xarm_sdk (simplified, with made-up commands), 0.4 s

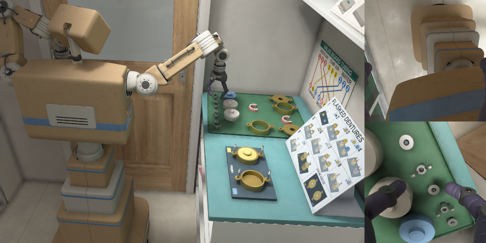R 339 -598 84, 0 0 -100, 50 86 0, 46, tips 0 -31 146, 0 32 147. L 185 129 172, 0 0 -100, 0 -100 0, 126, tips 0 75 146, 0 -74 147. Base. Camera -1093 -477 895, 82 3 -57, 7 -100 4
right.set_servo_cartesian([339.1, -597.9, 84.2, -180.0, 0.0, 149.7])
right.set_gripper_position(312)
right.move_thumb(0.0, -31.3, 145.8)
right.move_index(0.0, 31.6, 146.9)
left.set_servo_cartesian([185.3, 128.6, 171.5, -179.9, 0.1, 0.0])
left.set_gripper_position(850)
left.move_thumb(0.0, 74.6, 146.0)
left.move_index(0.0, -74.1, 146.5)
base.move(0.0, 0.0, 0.0)

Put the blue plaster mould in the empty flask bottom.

right.set_servo_cartesian([338.0, -597.0, 85.1, -179.9, 0.2, 149.7])
right.set_gripper_position(311)
right.move_thumb(0.0, -32.2, 146.6)
right.move_index(0.0, 31.4, 146.7)
left.set_servo_cartesian([184.4, 129.6, 171.5, -179.9, 0.0, 0.0])
base.move(29.4, -20.7, -0.1)
